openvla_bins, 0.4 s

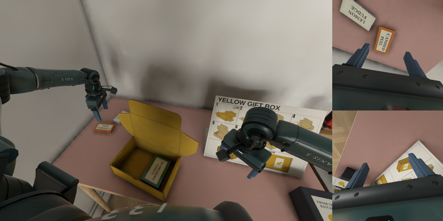R 233 175 455, 11 69 71, -61 -52 60, 92. L -332 12 708, -5 74 67, -4 66 -75, 81. Base. Head 24 41. Camera 615, 0 -76 -65

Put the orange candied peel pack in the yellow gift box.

128 128 128 128 128 128 214 107 163 166 125 135 142 187 128 128 128 128 128
